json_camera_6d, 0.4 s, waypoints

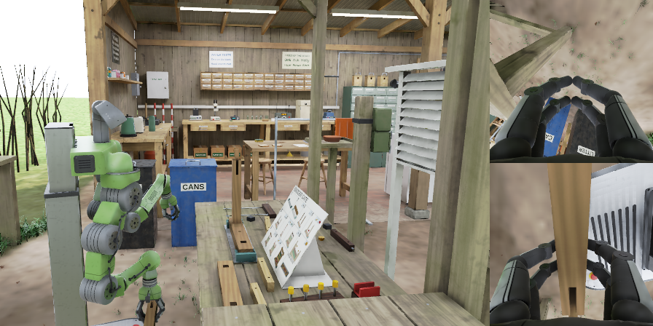R -399 658 1661, 0 99 14, -99 2 -14, 32, tips 19 -24 145, 18 25 146, -18 25 146, -18 -24 145. L -414 308 2237, 11 83 55, -92 30 -26, 0, tips 19 9 146, 18 -6 147, -18 -8 146, -18 8 146. Base. Camera 1364, 1 -98 -18
{"right": {"position": [-0.399, 0.658, 1.661], "rotation": [0.142, 0.141, -0.980, -0.990, 0.015, -0.141], "gripper": 0.032, "thumb": [0.019, -0.024, 0.145], "index": [0.018, 0.025, 0.146], "middle": [-0.018, 0.025, 0.146], "ring": [-0.018, -0.024, 0.145]}, "left": {"position": [-0.414, 0.308, 2.237], "rotation": [0.381, 0.475, -0.794, -0.918, 0.296, -0.264], "gripper": 0.000, "thumb": [0.019, 0.009, 0.146], "index": [0.018, -0.006, 0.147], "middle": [-0.018, -0.008, 0.146], "ring": [-0.018, 0.008, 0.146]}, "base": [0.000, 0.000, 0.000]}

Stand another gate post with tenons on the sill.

{"right": {"position": [-0.399, 0.619, 1.654], "rotation": [0.143, 0.141, -0.980, -0.990, 0.017, -0.142], "gripper": 0.018, "thumb": [0.019, 0.021, 0.116], "index": [0.018, -0.035, 0.096], "middle": [-0.018, -0.036, 0.095], "ring": [-0.018, 0.034, 0.099]}, "left": {"position": [-0.414, 0.269, 2.230], "rotation": [0.379, 0.473, -0.795, -0.919, 0.294, -0.262], "gripper": 0.000, "thumb": [0.019, 0.005, 0.146], "index": [0.018, -0.007, 0.147], "middle": [-0.018, -0.007, 0.146], "ring": [-0.018, 0.007, 0.146]}, "base": [-0.001, 0.000, -0.001]}
